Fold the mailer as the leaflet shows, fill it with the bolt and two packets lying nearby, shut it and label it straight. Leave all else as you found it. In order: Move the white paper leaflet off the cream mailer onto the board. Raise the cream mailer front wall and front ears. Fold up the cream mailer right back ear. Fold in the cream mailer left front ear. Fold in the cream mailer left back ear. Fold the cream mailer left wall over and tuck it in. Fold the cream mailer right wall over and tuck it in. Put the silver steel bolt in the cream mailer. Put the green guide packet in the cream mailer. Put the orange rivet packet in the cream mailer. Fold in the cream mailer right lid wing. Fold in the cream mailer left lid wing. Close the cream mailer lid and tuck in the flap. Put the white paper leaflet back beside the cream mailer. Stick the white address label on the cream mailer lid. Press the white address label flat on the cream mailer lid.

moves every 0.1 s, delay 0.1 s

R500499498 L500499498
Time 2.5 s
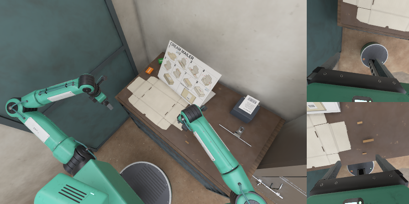C563 R517711311500600499574499433110e557668228 L396695353501600501574500433110e306650329

R500498498 L500498498
R500496499e500497501 L500495498e501495501
R500492499e500493501 L500491499e501491501
R500488498e500489501 L499488499e501487501
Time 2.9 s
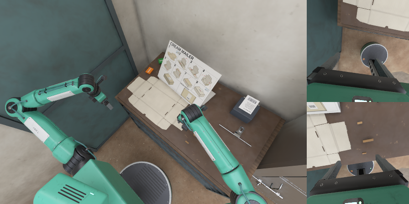C563 R517709311500600499574499433110e557667228 L396694353501600500574500433110e306649329

R500485498e500486501 L499485498e501484501
R500481498e500483501 L500481498e501480501
R500478499e499480501 L500478498e502477501
R500475499e499478501 L500475498e502475500
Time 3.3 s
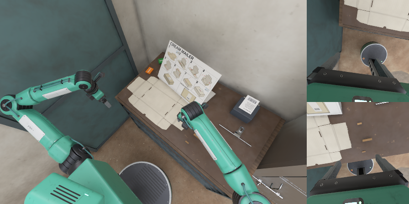C563 R517702311500600499574499433110e557660228 L396687353501600500574500433110e306642329

R500472498e499477501 L500472498e502474499
R500475498e499479501 L500475498e502476500
R500479498e499481501 L500479499e502479501
R500482499e500483501 L500482499e501481501
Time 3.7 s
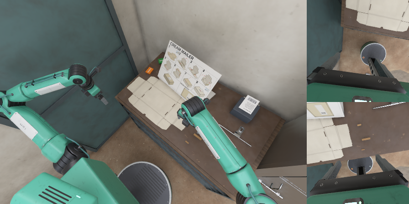C563 R517691311500600499574499433110e557650228 L396676353501600500574500433110e306632329

R500481499e500482501 L500480499e501480501
R500479498e500481501 L500478498e501479501
R500480498e500481501 L500479498e501479501
R500479498e500481501 L500479498e501478501
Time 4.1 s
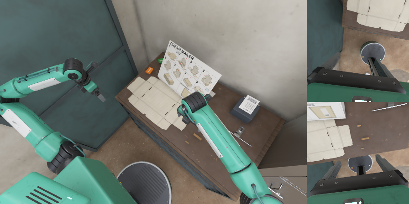C563 R517683311500600499574499433110e557642228 L396667353501600500574500433110e306624329

R500478499e499479501 L500478498e501477501
R500479499e499480501 L500479498e501478501
R500480498e500481501 L499480498e501479501
R500479498e500480501 L499479498e501478501
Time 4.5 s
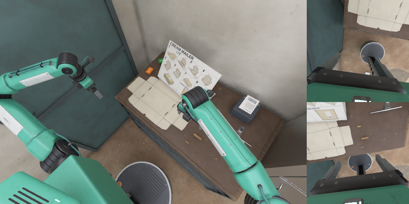C563 R517674311500600499574499433110e557632228 L396658353501600500574500433110e306614329

R500477498e500479501 L500477498e502476501
R500477498e499479501 L500476498e502476501
R500478498e499480501 L500478498e502477501
R500478498e499480501 L500478498e502477501
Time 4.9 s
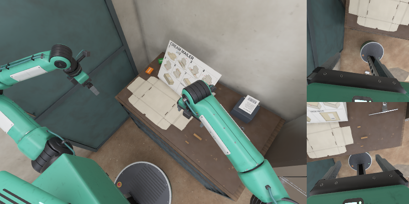C563 R517664311500600499574499433110e557623228 L396648353501600500574500433110e306605329

R500479499e500480501 L500479499e502478501
R500479499e499480501 L500479499e502478501
R500480498e500481501 L500479498e501479501
R500480498e500481501 L500479498e501479501
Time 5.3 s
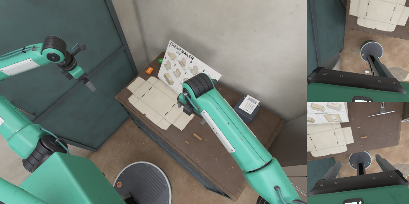C563 R517656311500600499574499433110e557614228 L396641353501600500574500433110e306596329

R500479498e500481501 L500479498e501478501
R500479498e500481501 L500479498e501478501
R500478498e500480501 L500478498e501478501
R500478498e499480501 L499478498e502478501
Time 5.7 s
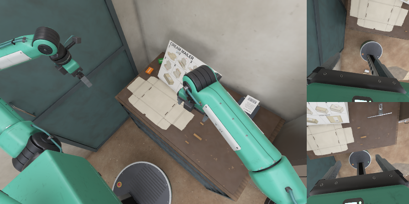C563 R517646311500600499574499433110e557605228 L396630353501600501574500433110e306587329

R500479498e499480501 L499478498e502478500
R500482498e500483501 L500481498e502480501
R501481498e500483501 L500481498e502480501
R501481498e500482501 L500481498e501479501
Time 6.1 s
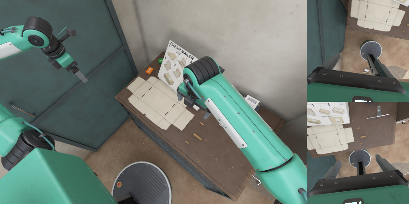C563 R517637311500600499574499433110e557596228 L396622353501600500574500433110e306578329

R500481498e500481501 L500481498e501479501
R500482498e500482502 L500482497e501480502
R500485498e500484502 L500485497e501482502
R500489498e500489501 L500489498e501486502
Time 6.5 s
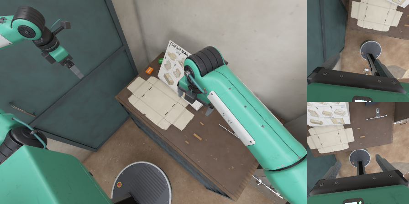C563 R517629311500600499574499433110e557587227 L396614353501600501574500433110e306570329

R500493498e500493500 L500493498
Re499498502 L500496498
hold
hold
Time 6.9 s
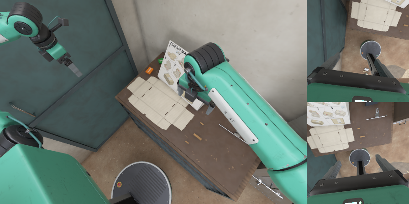C563 R517627311500600499574499433110e557584227 L396612353501600500574500433110e306566329

R500498498
L499500499
L498503502500501499500
L498508505500503499500
L498513507499504499500
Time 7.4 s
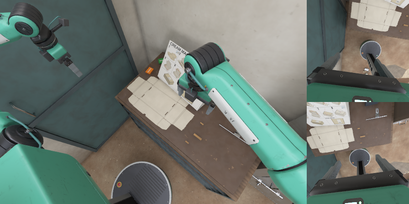C563 R517627311500600499574499433110e557584228 L395613354501600500573499432110e305568330

L497517509499504499500
L497521511499505498500e498527510
L498527512499507498500e499533512
L499532512499509498500e501536512
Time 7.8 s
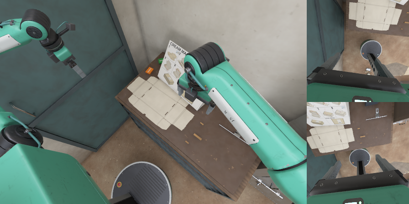C563 R517627311500600499574499433110e557584228 L395622360504600498568496426110e304577333

L501537512499510498500e504540513
L504541510499511498500e505544513
L507545508499512499500e507549514
L511549505499514499500e512554514
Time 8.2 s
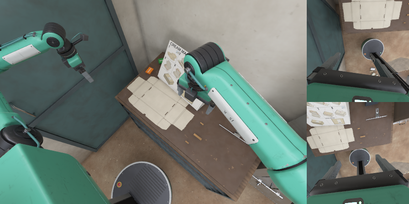C563 R517627311500600499574499433110e557584227 L396637365506600495557493418110e305594338

L516552501498515499500e516559513
L521553498499517499500e521560512
L526554494499519499500e526558511
L532553489500520499500
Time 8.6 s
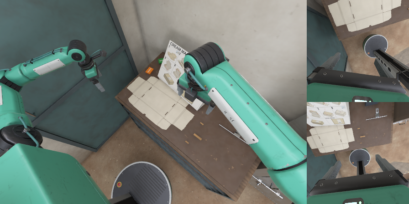C563 R517627311500600499574499433110e557584227 L404664367505599491532489406110e312617343

L536552485500521498500
L539549480501522498500
L542545477502523499500
L544541473502524499500
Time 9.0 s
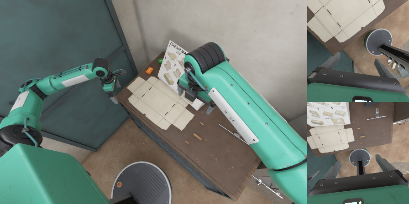C563 R517627311500600499574499433110e557584227 L421688359503599489499489401110e326641345

L546536470503524498500
L546531469503523498500
L545526468504523498500e546533496
L543521467504522498500e544530494
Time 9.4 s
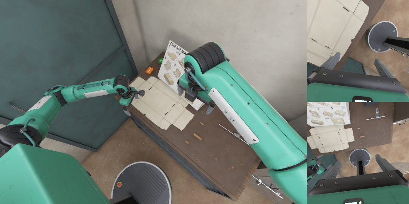C563 R517627311500600499574499433110e557584227 L441704346501600492463493407110e345658345

L541517467504521498500e542524494
L538513469505520498500e539519493
L534509470505518498500e536516493
L529507473504515498500e531512494
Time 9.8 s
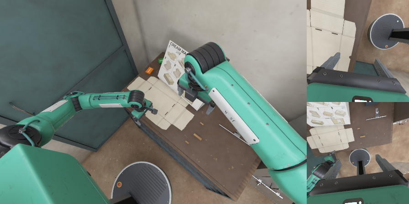C563 R517627311500600499574499433110e557584228 L458711332502600498435500424110e363669341

L525505477504513498500e527510494
L520502481503511498500e522507495
L515501484503509499500e517505496
L510500489502506499500
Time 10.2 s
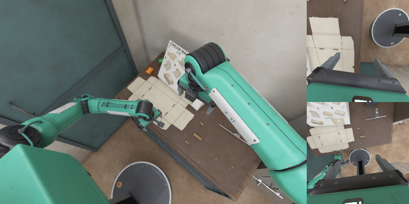C563 R517627311500600499574499433110e557584227 L468714322505600503422505438110e375674338

L505500494
hold
L500499499
hold
hold
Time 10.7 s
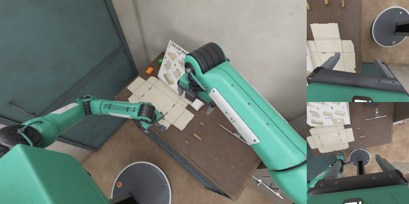C563 R517627311500600499574499433110e557584227 L471714320505600504420507441110e378674337

L499499499
hold
L498498498
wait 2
R497499500501503502497
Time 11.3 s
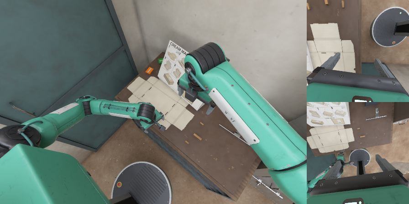C563 R517627311500600499574499433110e557584227 L470714320506600504420507441110e378674337

R483500509502515513500
R469499518503529525496
R465495523502535530500
R467489525500536531497
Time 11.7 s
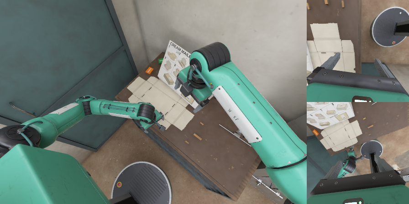C563 R508627317476597507549518414103e558589228 L470714320505600504420507441110e378674337

R471484526497536531500e501519501
R476480526494536532497
R482476527492535533500
R489473529491534533497
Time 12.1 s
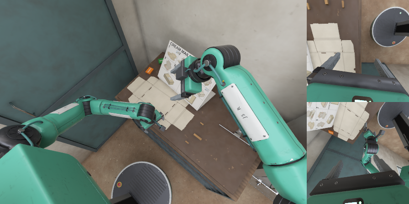C563 R497620329442578525486521403097e558597229 L470714320505600504420507441110e378674338

R495472530489532533500
R501472530488531533500
R507471531487530534500
R512472530486529535495e500509499
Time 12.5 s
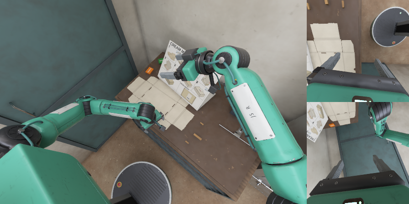C563 R497608343427549548439485422094e558604229 L470714320505600504420507441110e378674338

R519473529486528536500e501507497
R525475528486527536497e501504498
R531478527486526537500
R536480526486525538497
